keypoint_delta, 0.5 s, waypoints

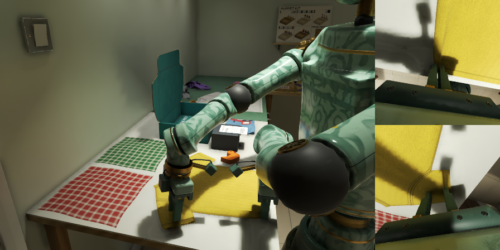R -36 464 548, -9 100 -1, 34 2 -94, 30. L 206 472 551, 1 100 1, 26 -1 97, 5. Base. Camera 1266, 0 37 93, 100 0 0

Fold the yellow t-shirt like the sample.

R496500487510500510514500502 L501502499501500504499500496 B500500500
